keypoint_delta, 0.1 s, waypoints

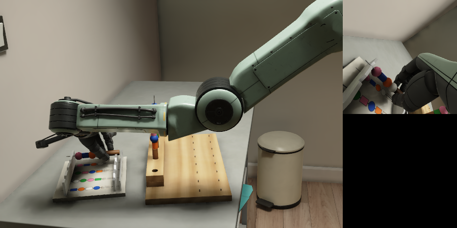R -211 517 1108, 29 90 31, -5 -31 95, 13, tips 19 39 149, 31 71 150, 8 72 150, -14 51 68. Camera 567, -2 35 94, 100 5 0

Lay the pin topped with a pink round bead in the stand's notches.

R500500500500502493499498507t500496500i500504500m500505500r500499500
